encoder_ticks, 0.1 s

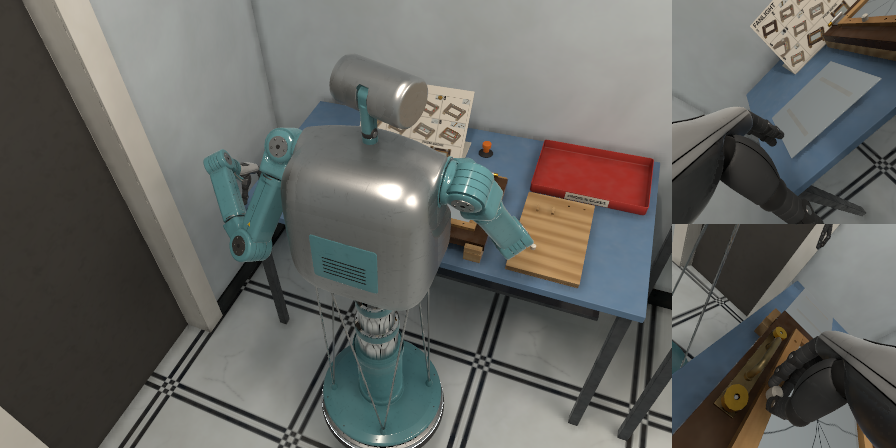R joints 24 23 -45 104 57 -74 -44, 343 -41 102, 0 0 -100, -1 100 0, 8, tips 15 33 124, 25 56 126, 6 56 125. L joints -33 9 71 130 66 -89 -38, 151 490 195, 0 0 -100, -100 0 0, 96, tips 15 12 123, 21 -106 124, 4 -106 125. Torso joints 426. Base. Camera -904 -436 1401, 60 36 -72, 42 -90 -9
2322,2314,1533,3228,2694,1210,1550,8,15,33,124,25,56,126,6,56,125,1676,2147,2854,3529,2804,1035,1615,96,15,12,123,21,-106,124,4,-106,125,426,0,0,2048

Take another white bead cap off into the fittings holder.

2331,2317,1539,3254,2696,1191,1577,0,17,50,118,22,45,122,6,48,121,1676,2147,2854,3528,2803,1035,1615,96,15,12,123,21,-106,124,4,-106,125,426,0,0,2048
